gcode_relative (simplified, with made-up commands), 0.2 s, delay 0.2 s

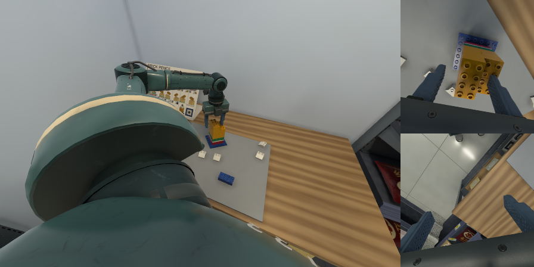R 346 -102 388, 0 0 -100, 0 100 0, 110. L 396 502 133, 1 0 -100, 96 -26 1, 67. Base. Head 60 43. Camera 70 72 573, 36 63 -69, 87 -50 0

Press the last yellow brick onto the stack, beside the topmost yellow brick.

T2 G91 G1 X-2.0 Y0.6 Z16.5 A0.0 B0.0 C0.2 S70.3
